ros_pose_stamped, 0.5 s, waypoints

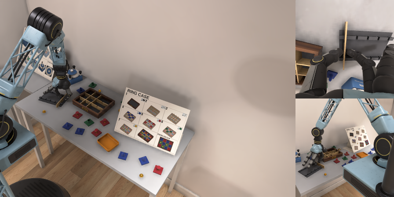R 590 188 842, -2 8 -100, -29 95 8, 11, tips 0 -18 176, 30 121 160, 0 16 178, -30 121 160. Camera -209 -905 1987, 67 35 -65, 54 -83 11
pose: {position: {x: 0.5902, y: 0.1883, z: 0.8417}, orientation: {x: 0.144, y: -0.989, z: -0.042, w: 0.002}}
gripper: {position: 0.0113}
thumb: {thumb_x: 0.0000, thumb_y: -0.0181, thumb_z: 0.1762}
index: {index_x: 0.0303, index_y: 0.1214, index_z: 0.1600}
middle: {middle_x: 0.0000, middle_y: 0.0165, middle_z: 0.1781}
ring: {ring_x: -0.0303, ring_y: 0.1214, ring_z: 0.1600}

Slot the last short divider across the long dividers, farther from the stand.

pose: {position: {x: 0.5903, y: 0.1878, z: 0.8393}, orientation: {x: 0.142, y: -0.989, z: -0.041, w: 0.001}}
gripper: {position: 0.0000}
thumb: {thumb_x: 0.0000, thumb_y: -0.0093, thumb_z: 0.1762}
index: {index_x: 0.0303, index_y: 0.1244, index_z: 0.1576}
middle: {middle_x: 0.0000, middle_y: 0.0071, middle_z: 0.1768}
ring: {ring_x: -0.0303, ring_y: 0.1244, ring_z: 0.1576}
